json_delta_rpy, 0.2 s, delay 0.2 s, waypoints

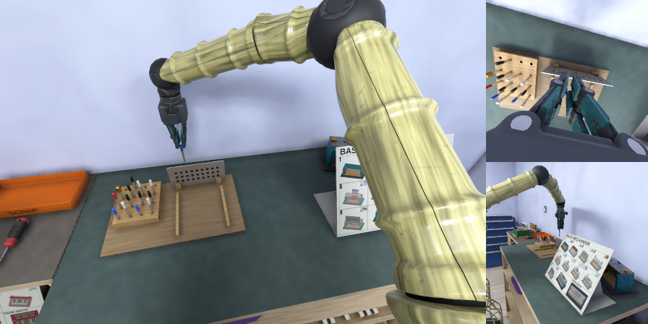R 816 151 219, 0 -1 -100, 3 -100 1, 9. Base. Head -5 41. Camera 134 -8 692, 75 -7 -65, -9 -100 0

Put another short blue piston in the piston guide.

{"arm": {"position": {"x": 7.2, "y": -53.0, "z": 0.9}, "rotation": {"roll": -0.2, "pitch": 0.5, "yaw": -0.9}, "grip": 0.07}, "base": {"forward": 0.2, "left": 0.0, "turn_left": 0.0}, "head": {"pan": -0.7, "tilt": -0.1}}
